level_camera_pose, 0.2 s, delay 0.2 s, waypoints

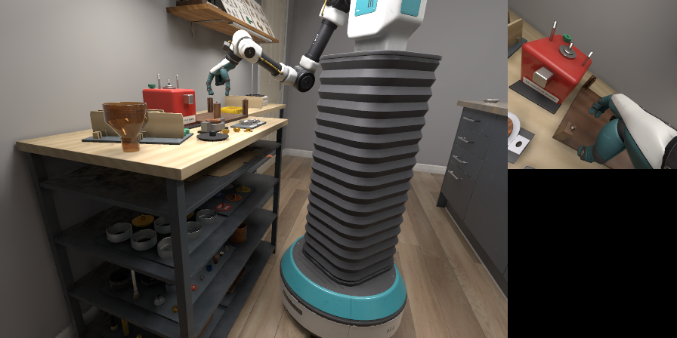R -150 46 1160, 0 100 0, -91 0 40, 62, tips 15 8 125, 24 85 126, 7 86 125, -10 40 66, -22 39 60. Base. Camera 1025, 1 32 95, 100 -2 0
R463512540500600500409500540062t500500500i500500500m500500500r500500500l500500500 B500500500

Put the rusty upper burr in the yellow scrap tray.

R462510525500600500404500527062
